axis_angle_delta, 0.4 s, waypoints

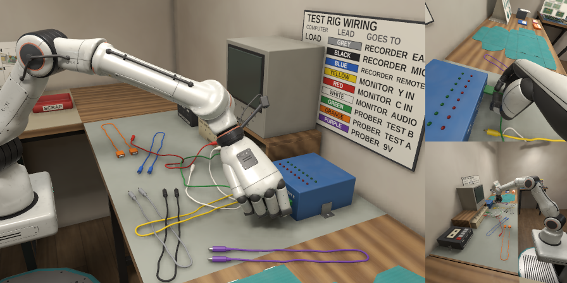R 665 -504 29, 41 6 -91, -10 -99 -11, 0, tips 24 54 153, 26 80 156, 9 61 99, -14 56 89, -30 56 80. Base. Camera 221 -1094 519, 39 83 -40, 90 -43 0

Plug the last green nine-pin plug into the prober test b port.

position: -0.1 0.1 0.0; rotation: -0.07 0.51 0.86 0.2; gripper: 0.5; thumb: 0.1 -0.7 0.2; index: 0.0 0.4 0.0; middle: 0.0 0.0 0.6; ring: 0.0 0.1 0.5; little: 0.1 0.0 0.4
base: 0.0 0.0 -0.1
